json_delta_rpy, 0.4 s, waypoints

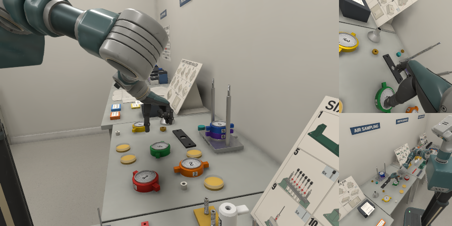R 412 -180 92, 2 -11 -99, 100 10 1, 89, tips 15 -5 125, 24 99 125, 6 99 125, -10 40 66, -21 39 59. Base. Camera -11 -833 388, 56 77 -31, 80 -60 -5

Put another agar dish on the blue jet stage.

{"arm": {"position": {"x": -79.4, "y": 54.6, "z": -19.0}, "rotation": {"roll": 1.0, "pitch": 0.6, "yaw": 25.7}, "grip": 0.93, "index": {"index_x": 0.0, "index_y": -0.7, "index_z": 0.0}, "middle": {"middle_x": 0.0, "middle_y": 0.2, "middle_z": 0.0}, "ring": {"ring_x": 0.0, "ring_y": 0.0, "ring_z": 0.2}, "little": {"little_x": 0.4, "little_y": -0.1, "little_z": 0.4}}, "base": {"forward": -0.1, "left": 0.0, "turn_left": 0.0}}
